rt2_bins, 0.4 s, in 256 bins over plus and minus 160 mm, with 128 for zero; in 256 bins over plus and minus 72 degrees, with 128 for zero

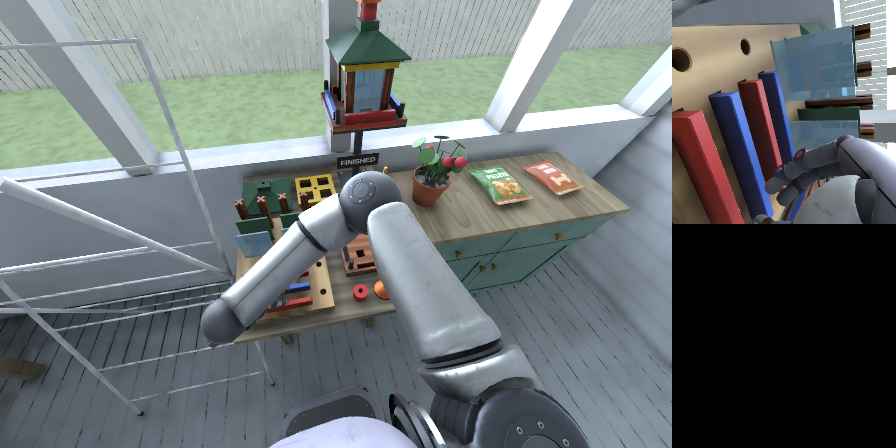R 387 35 877, -4 -49 -87, 100 -6 -1, 17, tips 13 25 104, 20 54 105, 5 56 104, -8 34 55. Base. Head -15 51. Camera 124 -20 1440, 61 -17 -78, -27 -96 0

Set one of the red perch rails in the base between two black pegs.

0 125 132 123 127 127 128 198 128 126 128 128 129 128 128 128 129 128 128 129 128 128 128 128 128
